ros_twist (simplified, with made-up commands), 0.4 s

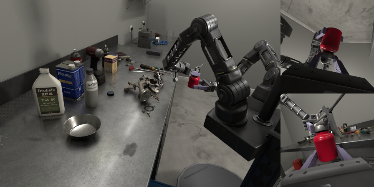R 462 4 906, 38 93 3, 93 -38 0, 70. L 462 7 995, -1 -94 -34, 100 1 -4, 50. Camera -344 930 1426, 75 -46 -47, -48 -87 8

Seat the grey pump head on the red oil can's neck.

right_twist: {linear: {x: 0.000, y: 0.000, z: 0.000}, angular: {x: 0.00, y: 0.00, z: 0.00}}
right_gripper: {position: 0.060}
left_twist: {linear: {x: -0.006, y: -0.013, z: -0.006}, angular: {x: 0.00, y: -0.01, z: 0.00}}
left_gripper: {position: 0.040}
